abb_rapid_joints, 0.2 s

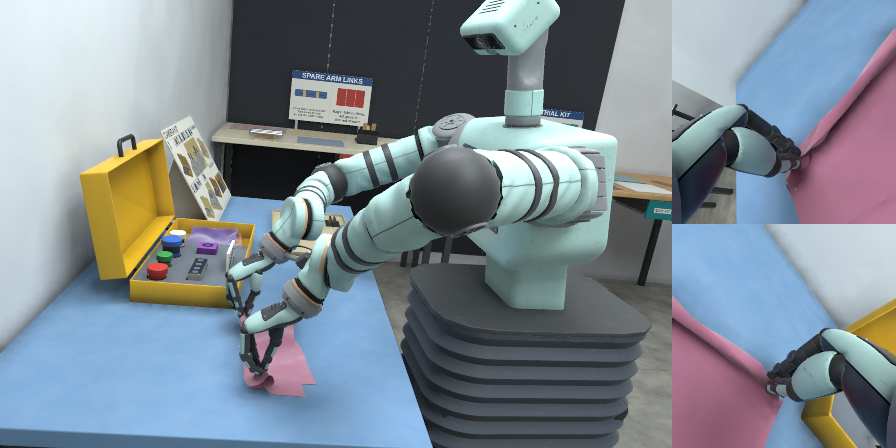R joints 69 26 -68 94 59 -98 108, 524 11 33, 0 -1 -100, 100 7 0, 0, tips 14 33 105, 20 41 105, 3 38 105. L joints 91 63 -108 119 52 -68 125, 491 199 31, 0 0 -100, -100 -7 0, 0, tips 13 -34 105, 19 -43 106, 3 -40 105. Torso joints 226. Base. Camera 521 972 488, -15 -95 -28, -99 13 11
T_ROB_R: MoveAbsJ [69.4,25.9,-68.2,94.5,59.1,-98.2,107.6], vmax, fine, tool0;
T_ROB_R: g_MoveTo 0.0;
T_ROB_R: Set_thumb [13.9,33.0,105.3];
T_ROB_R: Set_index [19.9,41.4,105.4];
T_ROB_R: Set_middle [3.4,38.0,105.4];
T_ROB_L: MoveAbsJ [91.2,63.3,-108.4,119.0,52.1,-68.0,124.5], vmax, fine, tool0;
T_ROB_L: g_MoveTo 0.0;
T_ROB_L: Set_thumb [13.2,-34.5,105.0];
T_ROB_L: Set_index [19.1,-42.7,105.7];
T_ROB_L: Set_middle [2.9,-40.1,105.0];
Set_torso [225.8];
Set_base [0.0,0.0,0.0];

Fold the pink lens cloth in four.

T_ROB_R: MoveAbsJ [69.2,25.6,-68.5,93.1,57.7,-96.4,106.3], vmax, fine, tool0;
T_ROB_R: Set_thumb [13.9,51.0,98.5];
T_ROB_R: Set_index [17.0,31.7,100.9];
T_ROB_R: Set_middle [4.3,33.1,102.2];
T_ROB_L: MoveAbsJ [90.4,62.6,-108.2,118.2,51.2,-68.1,125.3], vmax, fine, tool0;
T_ROB_L: Set_thumb [14.4,-48.5,99.7];
T_ROB_L: Set_index [17.0,-33.1,101.8];
T_ROB_L: Set_middle [3.5,-36.8,103.3];
Set_base [0.0,0.1,0.0];
